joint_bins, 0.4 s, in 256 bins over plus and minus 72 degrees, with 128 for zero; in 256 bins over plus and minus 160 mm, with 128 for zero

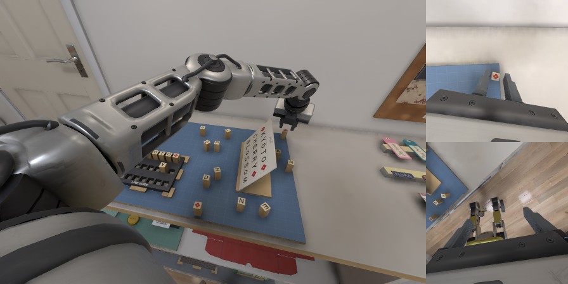R joints 125 52 -90 127 -56 99 -102, 290 -170 264, 0 0 -100, 0 -100 0, 110. L joints 94 9 -113 42 90 -59 48, 690 140 74, 43 8 -90, 17 -98 0, 30. Torso joints 349. Base. Head 37 40. Camera 108 51 432, 61 46 -65, 60 -80 0

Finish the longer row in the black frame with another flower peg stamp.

128 128 128 128 128 128 128 255 126 127 127 126 128 130 128 69 129 128 128 128 128 128
